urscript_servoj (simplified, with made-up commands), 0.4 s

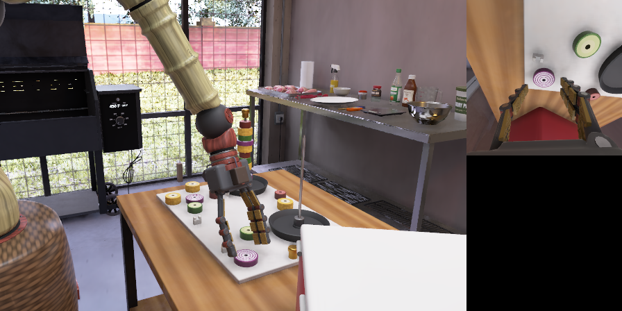R joints 9 13 37 100 -50 31 115, 535 -187 59, 7 -41 -91, 98 18 -1, 75. Torso joints 304. Camera 117 -834 487, 49 82 -29, 86 -51 1
servoj([0.1505, 0.2197, 0.6498, 1.7534, -0.8695, 0.5494, 2.0038])
rq_move(110)
set_torso([0.304])

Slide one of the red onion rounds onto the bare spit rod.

servoj([0.1509, 0.2350, 0.6689, 1.7373, -0.8916, 0.5386, 2.0294])
rq_move(166)
